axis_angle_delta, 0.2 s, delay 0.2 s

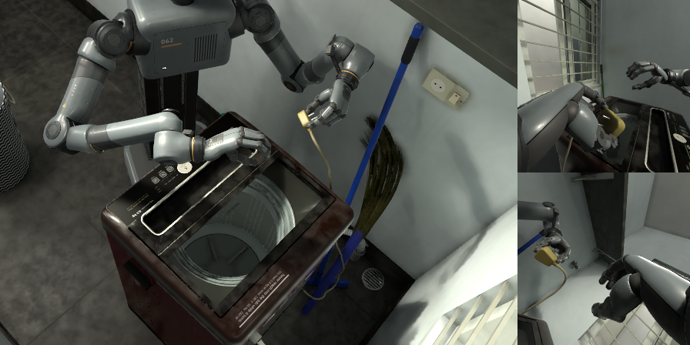R 565 39 1196, 48 75 -46, -6 55 83, 38, tips 17 20 124, 26 74 124, 6 74 124, -15 75 121. L 477 236 1152, 7 -74 -67, -91 23 -35, 32, tips 17 -12 124, 26 -76 125, 6 -45 63, -14 -43 57. Base. Camera 1129 -342 2262, -42 29 -86, 36 92 14

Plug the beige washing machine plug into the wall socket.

right position: -2.0 7.4 -0.1; rotation: 0.45 -0.16 0.88 17.4; gripper: 3.9; thumb: 0.0 0.0 0.0; index: 0.0 0.0 0.0; middle: 0.0 -0.1 0.0; ring: 0.0 0.0 0.0
left position: 0.0 0.0 0.0; rotation: -0.01 -0.39 -0.92 0.4; gripper: 1.7; thumb: 0.3 -2.2 -0.3; index: -0.2 2.1 -0.5; middle: 0.0 0.0 0.0; ring: 0.0 0.0 0.0
base: 0.0 0.0 0.0
